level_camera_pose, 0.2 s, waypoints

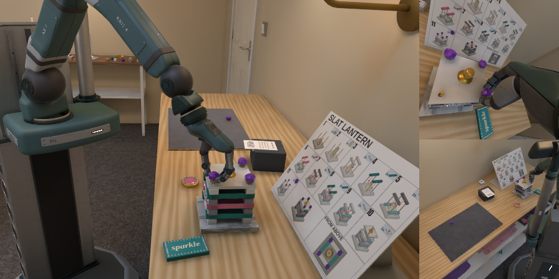R 30 388 704, -5 100 2, 88 5 -46, 18, tips 15 31 125, 21 63 125, 4 64 125. Base. Camera 545, 2 39 92, 100 -5 0
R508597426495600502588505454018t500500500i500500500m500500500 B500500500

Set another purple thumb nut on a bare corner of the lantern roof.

R508597426495600502588505454003t502517495i499489496m500495498
